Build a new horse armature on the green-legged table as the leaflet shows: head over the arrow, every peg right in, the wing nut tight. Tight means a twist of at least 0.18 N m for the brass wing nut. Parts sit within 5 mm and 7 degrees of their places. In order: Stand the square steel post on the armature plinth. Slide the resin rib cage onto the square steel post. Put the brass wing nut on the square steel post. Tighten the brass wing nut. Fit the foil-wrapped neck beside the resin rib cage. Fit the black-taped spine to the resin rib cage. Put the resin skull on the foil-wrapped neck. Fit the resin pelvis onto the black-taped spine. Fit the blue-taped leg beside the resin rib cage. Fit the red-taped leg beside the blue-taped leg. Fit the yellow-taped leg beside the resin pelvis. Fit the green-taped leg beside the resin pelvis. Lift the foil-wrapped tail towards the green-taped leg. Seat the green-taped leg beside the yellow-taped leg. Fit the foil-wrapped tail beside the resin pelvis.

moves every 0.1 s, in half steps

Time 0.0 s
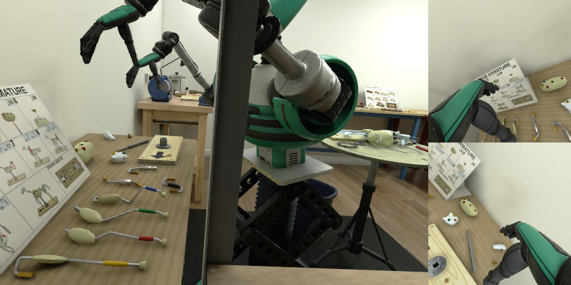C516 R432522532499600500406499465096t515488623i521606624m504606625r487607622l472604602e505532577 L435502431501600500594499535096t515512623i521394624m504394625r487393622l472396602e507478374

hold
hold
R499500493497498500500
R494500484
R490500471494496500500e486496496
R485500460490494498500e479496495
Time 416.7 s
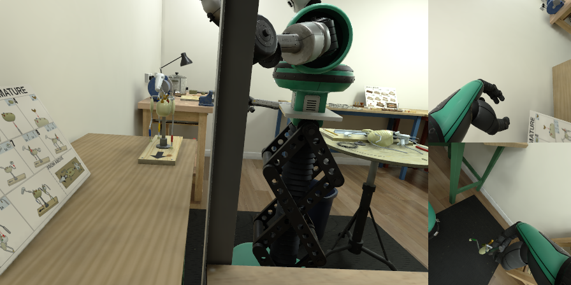C516 R539593645517597516404520480004t515537624i524556626m506556625r490543556l478542551e619538596 L423459424445583506554541427034t515480624i524431626m506431626r490460566l478461559e518486413

R481480503500460500500 Lt500501500i500502500m500501500
R487488504500470500500 Lt500497499i500506499m500503499r500500499
R493496504 Lt500498500i500501500m500502500r500500499e515494481
Li500502500e521492476
R494498503499494499500 L503506503499498501500t501493499i499503499m500502499r500500498l501500499e530496468
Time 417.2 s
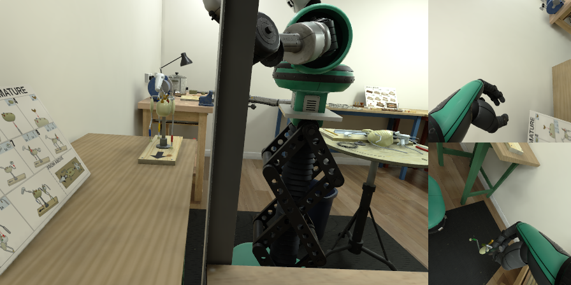C516 R537590645513597519410520461004t515537624i524556626m506556625r490543556l478542551e617536601 L423459424445583506554541427024t515474624i524435625m506434625r490460566l478461559e519485411

R489490502499478499500 L509514510500498506500t500498500i500499500m501500500r500500501l501500500e536516468
R484484503500468500500 L516530515502496511500r500500501
R484484503500464500500 L527548521502494517500m500499501
R486484502500466500500 L537560526500492521500i500499500
R487484504500470500500 L539560529500494521500e603554451
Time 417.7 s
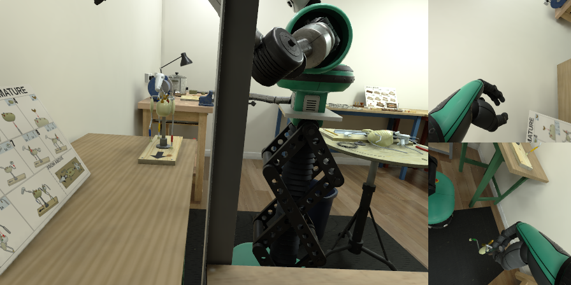C516 R533586645509597523423521440004t515537624i524556626m506556625r490543556l478542551e615533608 L429468427436577504553548430023t515472624i524435625m506434626r490460566l479461559e533494402

R487486504499472499500 L536558532500494521500
R487488504499472499500 L536560532502494523500
R484484503499470501500 L542574535501492526500
R481480503499464501500 L549588537501490528500
R480476502499462501500 L555596537503488530500
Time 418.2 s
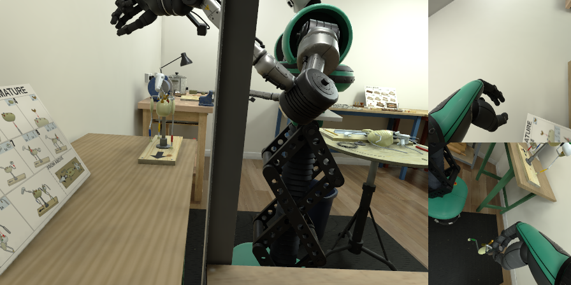C516 R531582645503597524439521424004t515537624i524556626m506556625r490543556l478542551e611530615 L439481434422562501546559433023t515472624i524435625m506434626r490460566l479461559e553515402

R480472505499460499500 L556596536502486533500
R480468505497460500500t500515494 L555596537502486533500
R480468505497460500500 L554596540502488533500
R479468503499462501500 L553594544502490533500
R477466504499462501500 L551590543502488533500
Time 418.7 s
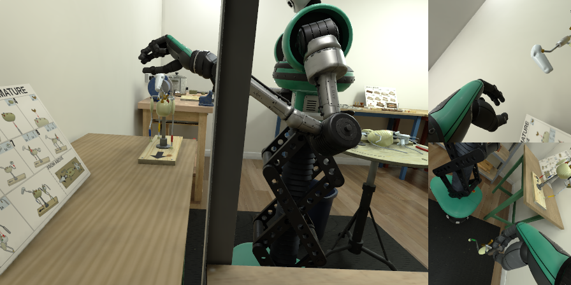C516 R525572645493597524472521406004t514537624i524556625m506556625r490543556l478542551e604524623 L455505443406534492531573439023t515472624i524435625m506434626r490460566l479461559e583536420

R476464503497462500500 L550594538504486531500
R476464503497462500500 L552598537504486531500
R476464503497462500500e481460533 L551596543501488531500
R476464503497460500500e482448537 L552592550500492533500
R476464506497460500500e482440540 L552582561494494532500
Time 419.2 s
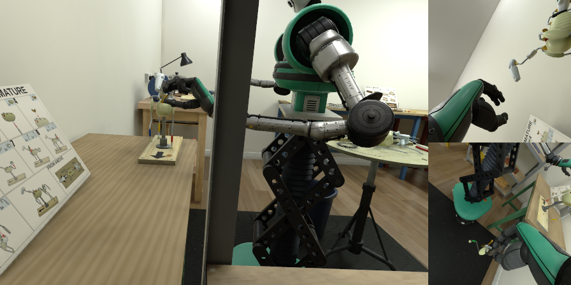C516 R520562645486597519505520402004t514537624i524556625m506556625r490543556l478542551e597515631 L470525452402506481516581444023t515472624i524435625m506434626r490460566l479461559e595526412

R474464504496460501500e480438537 L551574572491496532500
R474466501496462501500e479444530 L548566581488498532500
R475464499497462500500e476452521 L546560585485500532500
R478466496497462500500e476462516 L546556590485502532500
R479466492499460501500e478468512 L546556590485502532500
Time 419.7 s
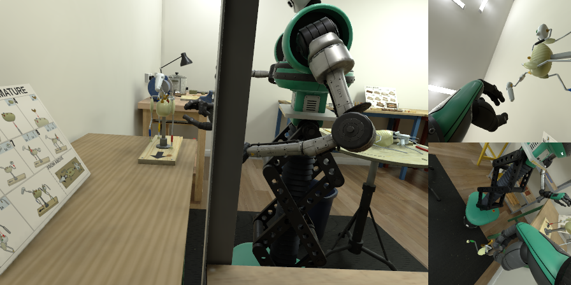C516 R514552643480597512538519410004t514537624i524556625m506556625r490543556l478542551e589503638 L484539471405476480494577437023t515472624i524435625m506434626r490460566l479461559e591535422

R484466488500460500500e481472509 L544554592484504530500
R485466484500460500500e484472509 L540550593483506526500
R487470479500462500500e487472509 L534546595481512517500
R489470475500462500500e490470509 L530540599480518510500
R490466474501460501500e488470508 L524532602477524502500
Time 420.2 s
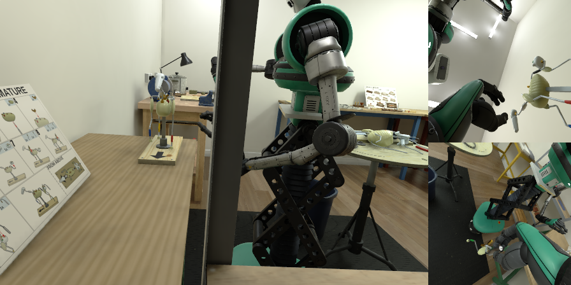C516 R512543638477597505567520428004t514537624i524556625m506556625r490543556l478542551e583497639 L495549494411455492474565428023t515472624i524435625m506434626r490460566l479461559e585542432

R490468474501460501500e490470507 L518528604478528496500
R490468474501462501500e490470507 L515526604476530492500
R492470473501462499500t502515495i497489496e486474505 L514526606476530492500
R492470473500460500500e487476504 L513526598476528492500
R492468473501460501500e487474504 L511522590478526493500
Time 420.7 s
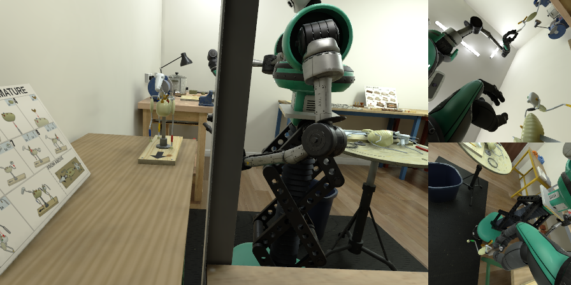C516 R510535629475597499587522456004t514537624i524556626m506556625r490543556l478542551e579491640 L500554519411460521459553426023t515472624i524435625m506434626r490460566l479461559e579544435

R492468473501460501500e488464505 L508518568482520495500
R493470471500462500500e488458505 L506514548488514495500
R492468470500462500500e487456504 L500510527492508497500
R489468467499460501500e482458500 L498506513
R482470462499460501500e473460497
